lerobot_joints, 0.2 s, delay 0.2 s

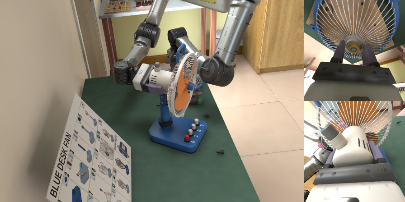R joints 38 -12 -42 56 103 -80 113, 447 216 238, -51 86 -6, 82 46 -34, 69. L joints 32 11 -95 117 -149 101 117, 178 -51 88, -1 -2 -100, 25 -97 2, 48. Torso joints 465. Base. Camera 983 1041 812, -42 -72 -55, -83 55 -9
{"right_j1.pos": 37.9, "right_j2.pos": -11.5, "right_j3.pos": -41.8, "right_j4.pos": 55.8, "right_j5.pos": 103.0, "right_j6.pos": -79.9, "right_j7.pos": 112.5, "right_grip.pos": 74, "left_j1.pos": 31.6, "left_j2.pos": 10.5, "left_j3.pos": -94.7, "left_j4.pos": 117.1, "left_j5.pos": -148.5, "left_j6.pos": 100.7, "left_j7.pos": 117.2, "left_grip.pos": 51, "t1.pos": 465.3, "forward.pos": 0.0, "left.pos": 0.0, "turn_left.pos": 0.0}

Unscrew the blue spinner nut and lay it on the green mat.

{"right_j1.pos": 37.9, "right_j2.pos": -11.5, "right_j3.pos": -41.9, "right_j4.pos": 56.1, "right_j5.pos": 102.8, "right_j6.pos": -79.8, "right_j7.pos": 112.7, "right_grip.pos": 63, "left_j1.pos": 34.4, "left_j2.pos": 15.5, "left_j3.pos": -95.5, "left_j4.pos": 123.9, "left_j5.pos": -145.1, "left_j6.pos": 88.8, "left_j7.pos": 114.8, "left_grip.pos": 51, "t1.pos": 464.8, "forward.pos": 0.0, "left.pos": 0.0, "turn_left.pos": 0.0}
